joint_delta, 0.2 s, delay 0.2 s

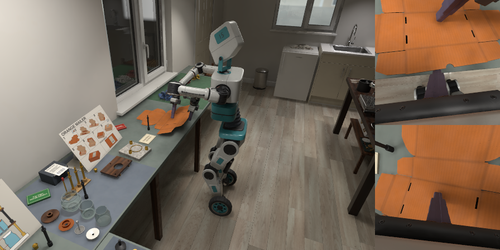R joints 88 27 -109 93 -90 50 -112, 486 -28 36, 9 34 -94, -4 -94 -35, 0. L joints 101 18 -119 132 -118 61 -59, 318 18 66, 23 -18 -96, -4 -98 17, 0. Torso joints 356. Base. Camera -144 1741 1064, 23 -83 -51, -96 -27 1

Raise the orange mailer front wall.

R475492490483485484496500 L469494479473465489498501
